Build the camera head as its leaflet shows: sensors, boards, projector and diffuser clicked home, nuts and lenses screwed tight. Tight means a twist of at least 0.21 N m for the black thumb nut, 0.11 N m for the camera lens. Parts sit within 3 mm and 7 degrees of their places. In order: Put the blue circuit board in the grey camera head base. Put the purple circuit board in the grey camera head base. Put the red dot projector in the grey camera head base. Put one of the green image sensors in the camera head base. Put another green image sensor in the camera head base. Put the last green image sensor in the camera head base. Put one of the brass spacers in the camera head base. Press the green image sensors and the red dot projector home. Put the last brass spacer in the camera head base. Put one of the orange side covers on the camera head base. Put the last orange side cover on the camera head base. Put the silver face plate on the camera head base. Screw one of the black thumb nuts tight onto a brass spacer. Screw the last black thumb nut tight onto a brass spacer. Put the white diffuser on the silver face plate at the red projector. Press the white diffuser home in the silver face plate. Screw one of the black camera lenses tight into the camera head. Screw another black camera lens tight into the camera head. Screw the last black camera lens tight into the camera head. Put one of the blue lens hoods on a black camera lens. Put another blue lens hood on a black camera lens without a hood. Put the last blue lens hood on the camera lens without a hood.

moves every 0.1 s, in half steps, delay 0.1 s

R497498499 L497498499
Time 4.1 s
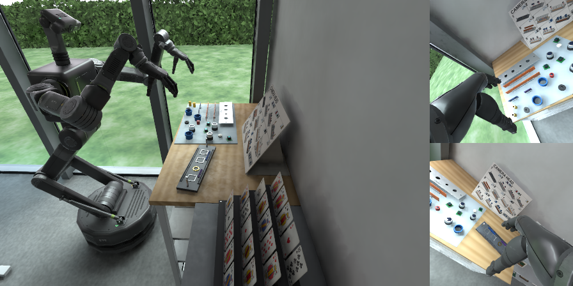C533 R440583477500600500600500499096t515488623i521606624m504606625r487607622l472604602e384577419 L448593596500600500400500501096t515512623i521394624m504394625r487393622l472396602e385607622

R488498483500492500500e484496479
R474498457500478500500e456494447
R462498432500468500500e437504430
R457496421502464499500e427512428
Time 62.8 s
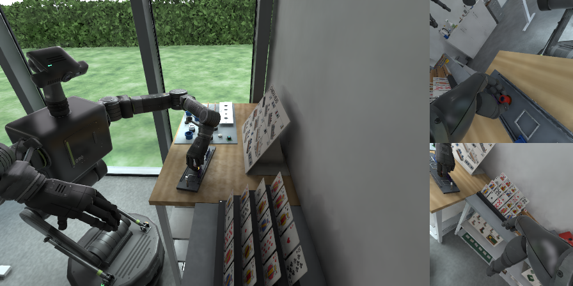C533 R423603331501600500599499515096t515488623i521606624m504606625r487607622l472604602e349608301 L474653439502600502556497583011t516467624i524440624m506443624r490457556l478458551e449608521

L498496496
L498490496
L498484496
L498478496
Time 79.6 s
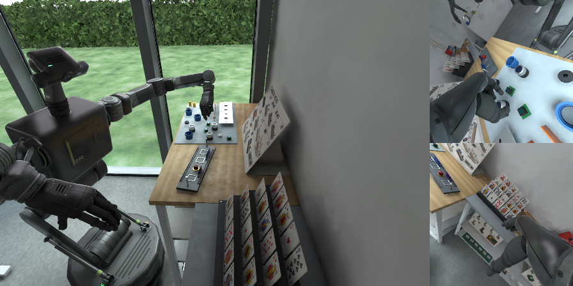C533 R423603331501600500599499515096t515488623i521606624m504606625r487607622l472604602e349608301 L485643541516599494531500595017t515476624i515431625m506457575r490460566l478460559e414604559

L501510526
L500502504
hold
hold
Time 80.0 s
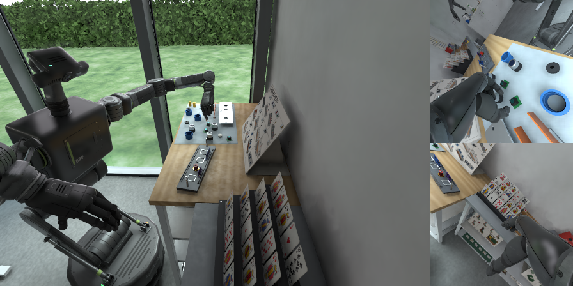C533 R423603331501600500599499515096t515488623i521606624m504606625r487607622l472604602e349608301 L486644544517598495530500595017t515476624i515431625m506457575r490460566l478460559e414604559

hold
hold
L498496496
hold
hold
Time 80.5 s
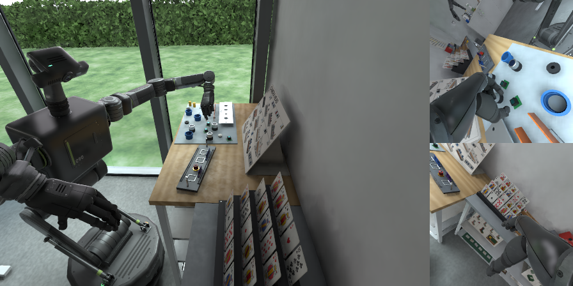C533 R423603331501600500599499515096t515488623i521606624m504606625r487607622l472604602e349608301 L486644543517598495530500595017t515476624i515431625m506457575r490460566l478460559e414604559

hold
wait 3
L497516499500498500500
L497534499500496500500
L496542500
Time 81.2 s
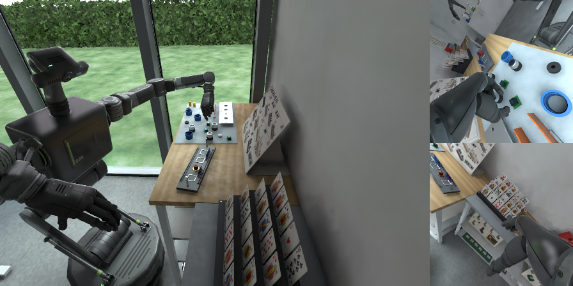C533 R423603331501600500599499515096t515488623i521606624m504606625r487607622l472604602e349608301 L486648544517599495529500596017t515476624i515431625m506457575r490460566l478460559e414604559

L497534499
L497528499
L497520499
L497512499
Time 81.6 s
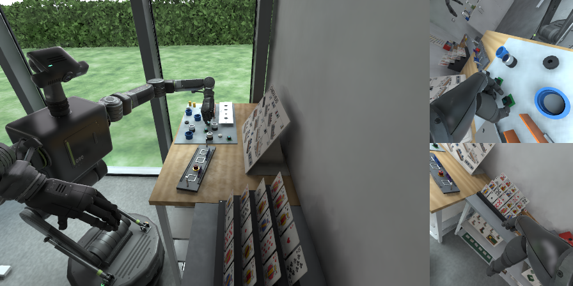C533 R423603331501600500599499515096t515488623i521606624m504606625r487607622l472604602e349608301 L486654544517599495528500596017t515476624i515431625m506457575r490460566l478460559e413605560

hold
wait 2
Lt500495500i500504500
Lt500491500
Lt500496500i500504500
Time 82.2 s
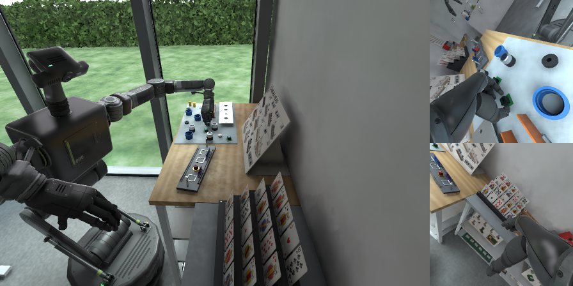C533 R423603331501600500599499515096t515488623i521606624m504606625r487607622l472604602e349608301 L486655544517598495528500596014t515474624i515433625m506457575r490460566l478460559e413605560

Lt500497500i500504500
Lt500497500i500504500
Li500504500
Lt500496499i501506499m500500499
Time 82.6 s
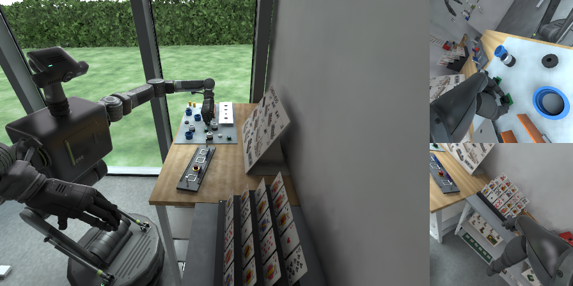C533 R423603331501600500599499515096t515488623i521606624m504606625r487607622l472604602e349608301 L486655544517598495528500596007t515469624i515437625m506457575r490460566l478460559e413605560

Lt501486495i502516494m500500497r500499498l500500498
L497496499t502477491i504524490r500500497
L497494499t502480492i504520492m500500497r500500497l501500497
L499482498t502480493m500500497r500500497
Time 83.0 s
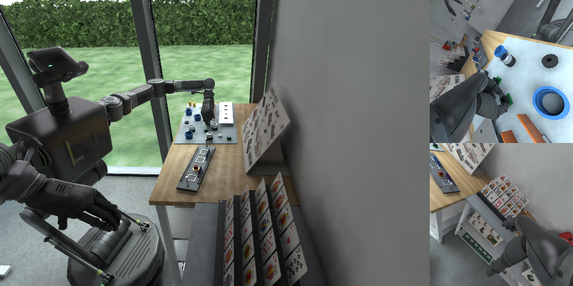C533 R423603331501600500599499515096t515488623i521606624m504606625r487607622l472604602e349608301 L485655544517598495528500596004t515467624i516440625m506456572r490460563l479460557e413605560

L499464498t502481494i503519493m500500497r500500497l501499498
L499446498t502482494i502518493m500500497r500500497l500499498
L497436499t502483494i502517493m500500497r500500497l500500498
L497446499t502485495i502515494m500500497r500500497l500500498
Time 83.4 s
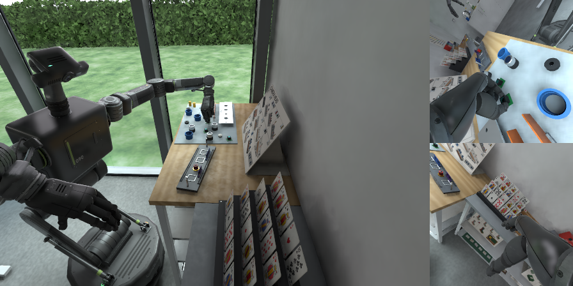C533 R423603331501600500599499515096t515488623i521606624m504606625r487607622l472604602e349608301 L486648543517598495528500596004t515467624i516439625m506456568r490460560l479459555e413604559

L497470499t502486496i501514495m500500497l500499498
Lt502487496m500500497r500499498l500499498
Ll500499498
Li502513496m500499498
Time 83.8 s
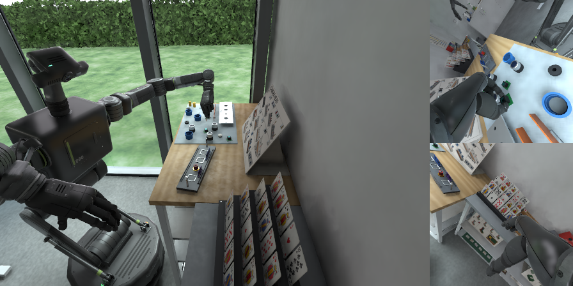C533 R423603331501600500599499515096t515488623i521606624m504606625r487607622l472604602e349608301 L485642544517598495528500596004t515467624i516439625m506456564r490460557l478459552e414604559

L499496492r499499499
L496484467
L495474436497498499500r499498499
L493470408
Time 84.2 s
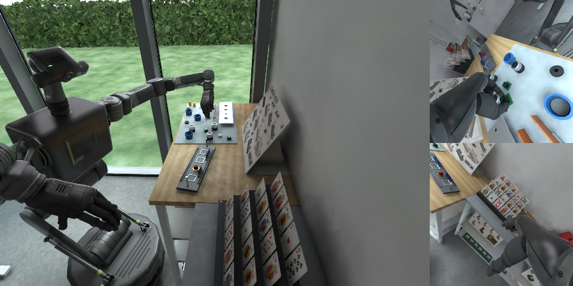C533 R423603331501600500599499515096t515488623i521606624m504606625r487607622l472604602e349608301 L485641540517598495528500596005t516467624i515439625m506455563r490459556l478458551e413603560

L493474393
L492476385497498499500t501488496i502512496
L492476385497496499500
L492478385497496499500
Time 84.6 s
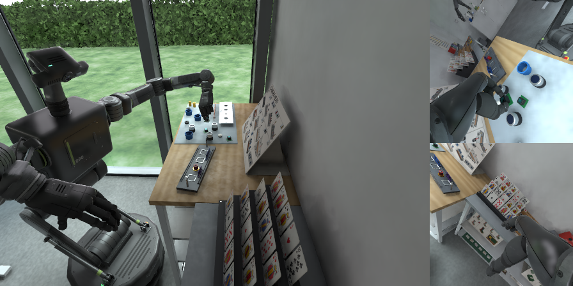C533 R423603331501600500599499515096t515488623i521606624m504606625r487607622l472604602e349608301 L484636518517598494527501596005t516467624i515439625m506455563r490457556l478458551e413603559

L493478384
L492484387497498499500e528498485
L492490387497496499500
L492498387
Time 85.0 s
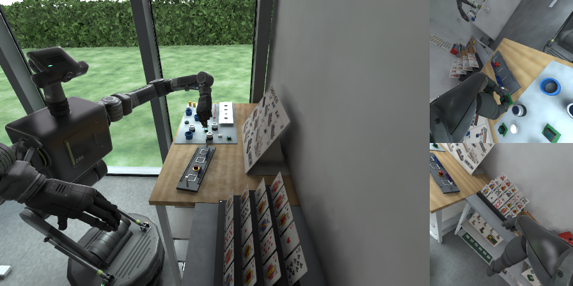C533 R423604331501600500599499515096t515488623i521606624m504606625r487607622l472604602e349608301 L483633495518598494525501597005t516467624i516439625m506455563r490457556l478458551e419604556

L492510387496498500500
L494526404
L494542424497498499500
L495552456
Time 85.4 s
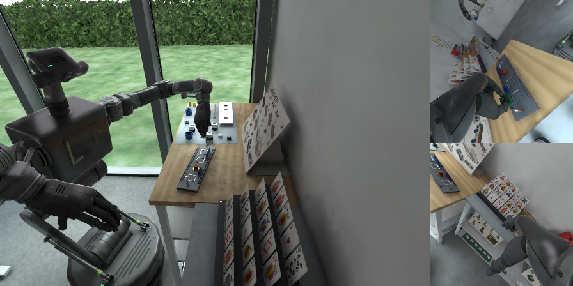C533 R423604331501600500599499515096t515488623i521606624m504606625r487607622l472604602e349608301 L482637474518598493523503597005t516467624i516439625m506455563r490457556l478458551e427606550

L497552484
L497550499t501487496i502513495
L497544503
L498528501
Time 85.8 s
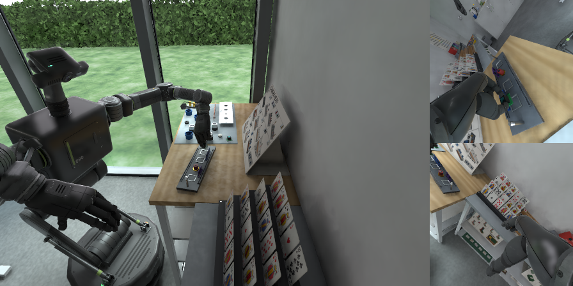C533 R423603331501600500599499515096t515488623i521606624m504606625r487607622l472604602e349608301 L481647471518598493523503597005t516467624i516439625m506455563r490457556l478458551e427608551

Lt501485495i502515495
Lt502484495i503516495
Li503517494
Li503516494
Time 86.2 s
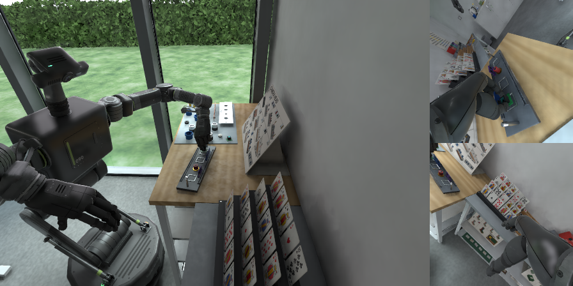C533 R423603331501600500599499515096t515488623i521606624m504606625r487607622l472604602e349608301 L481650471518598492523503597005t515467624i516439625m506455563r490457556l478458551e426609551

Lt501485495i502515494
Lt501486495i502514495
L497498503t501487496
Lt501486495
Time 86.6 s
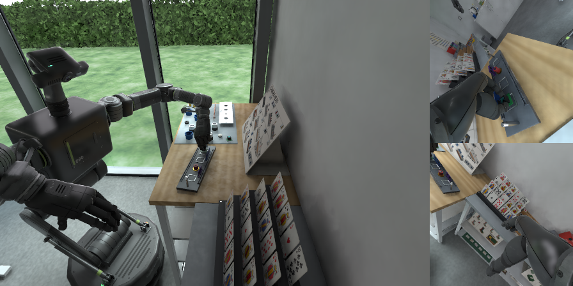C533 R423603331501600500599499515096t515488623i521606624m504606625r487607622l472604602e349608301 L481650471518598492523503597005t515467624i516439625m506455563r490457556l478458551e426609551

hold
hold
hold
Lt502485495i502515495
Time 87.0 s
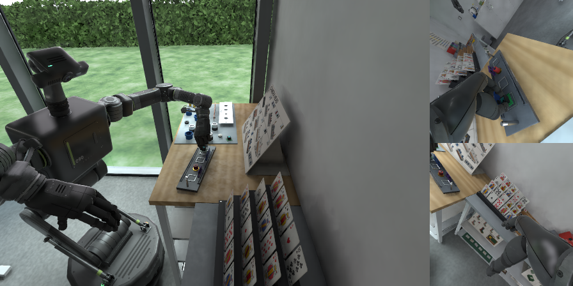C533 R423603331501600500599499515096t515488623i521606624m504606625r487607622l472604602e349608301 L481650471518598492523503597005t515467624i516439625m506455563r490457556l478458551e426609551

hold
hold
L498500501
L498504501
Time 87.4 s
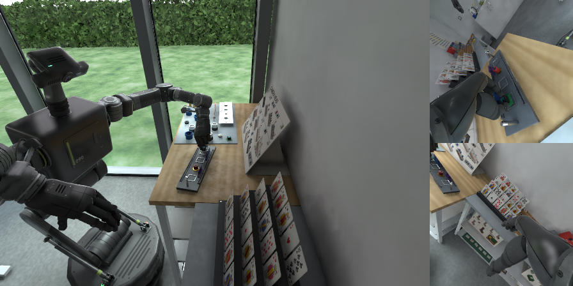C533 R423603331501600500599499515096t515488623i521606624m504606625r487607622l472604602e349608301 L481650471518598492523503597005t516467624i516439625m506455563r490457556l478458551e426609551

L498508501
L498508501
L500506500
L500504500t501486496i502514495
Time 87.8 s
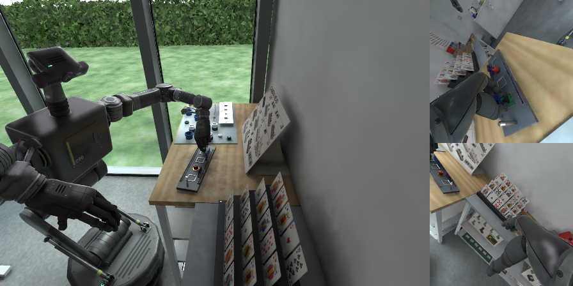C533 R423603331501600500599499515096t515488623i521606624m504606625r487607622l472604602e349608301 L481652471518598492523503597005t516467624i516439625m507455563r490457556l478458551e426609551

L497504499
L497504499
hold
L498500501i502513496
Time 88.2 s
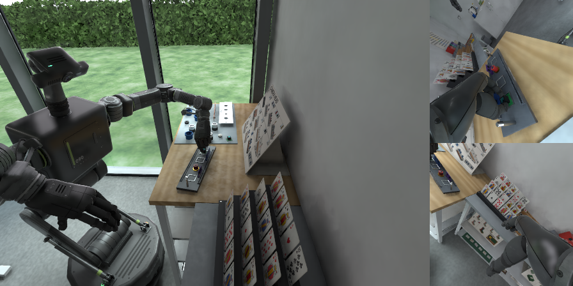C533 R423603331501600500599499515096t515488623i521606624m504606625r487607622l472604602e349608301 L481653471518598492523503597005t515467624i516439625m506455563r490457556l478458551e426609551

Lt502487496
hold
Lt502488496
L498500501t502481493i503519492
L498504501t503477491i504523490
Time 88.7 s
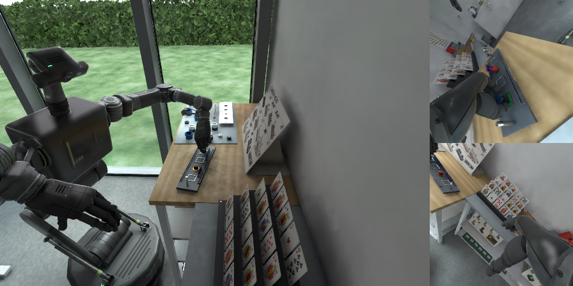C533 R423604331501600500599499515096t515488623i521606624m504606625r487607622l472604602e349608301 L481653471518598492523503597004t515467624i515439625m507455563r490457556l478458551e426609551

L498508501t503475490i504525489
L498508501t504474489i505526488
L498508501500500500500e500496500
Lt502474489i502527488e500496500
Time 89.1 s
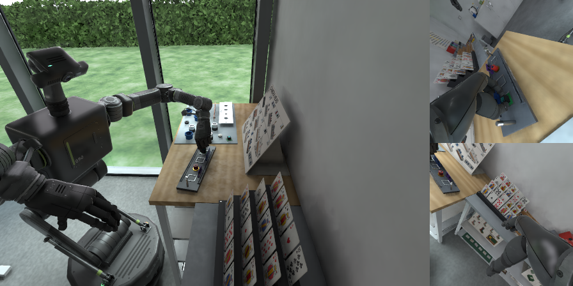C533 R423603331501600500599499515096t515488623i521606624m504606625r487607622l472604602e349608301 L481653471519598492522504597004t516466624i517440625m506455563r490457556l478458551e426609551

Li504526488
L498508501
Lt504475490i505525489
hold
Lt504477491i505524490
hold
L498502501
L498498501
L497496499t504478491i504523490
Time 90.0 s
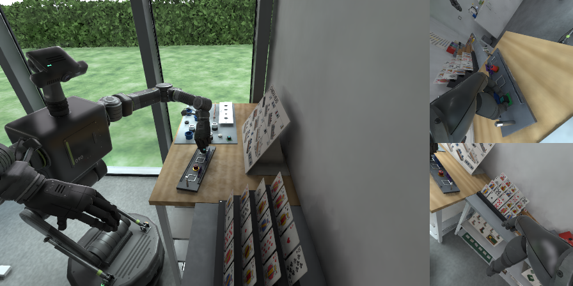C533 R423604331501600500599499515096t515488623i521606624m504606625r487607622l472604602e349608301 L481653471518598492523504597004t515466624i515439625m507455563r490457556l478458551e426609551

L497494499
Lt503478492
Lt501477491i492523489
Lt502473489i491517492
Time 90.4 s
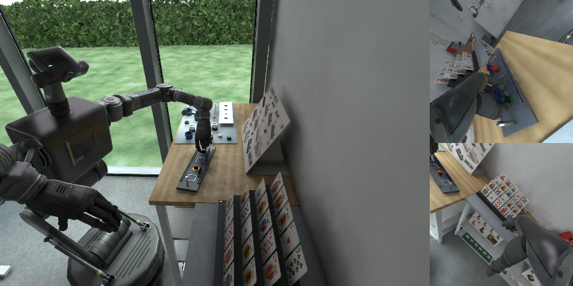C533 R423603331501600500599499515096t515488623i521606624m504606625r487607622l472604602e349608301 L481653472518598493522503597000t514465623i527450622m506455563r490457556l478458551e425609551

Lt505477490
Lt506481492
L506498495t506485494i500507496
L500500500t505495498i499496501m500501504r500501502l501501502
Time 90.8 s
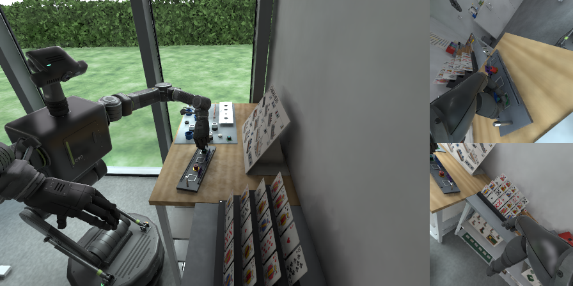C533 R423603331501600500599499515096t515488623i521606624m504606625r487607622l472604602e349608301 L480652472518598492522503597000t511459621i519457619m506455563r490457556l478458551e425608552

L496502502t505509502i498481505m500501509r500502507l501502505
L496502502t505516503i496475506m500499508r500502505
Lt505516503i496475506m500500506r500501503l500501503
L502496499t502512502i496480504m500500504r500500502l500500502
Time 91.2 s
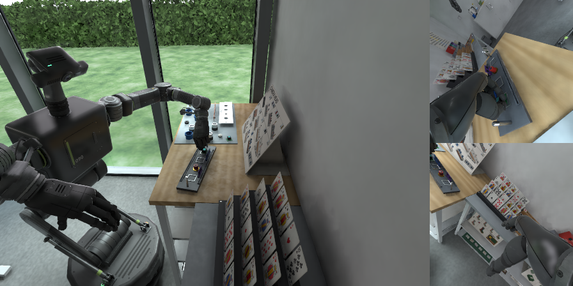C533 R423603331501600500599499515096t515488623i521606624m504606625r487607622l472604602e349608301 L479653472518598492523503597006t514470623i517443623m507456571r490460562l479460556e424608552

L504486498t501504501i497482503m500500502l500500502
L505464498i496484502m500500501r500500502
L502442499t500499500i500499500r500500502l500500502
L498428501i501506500r500500502
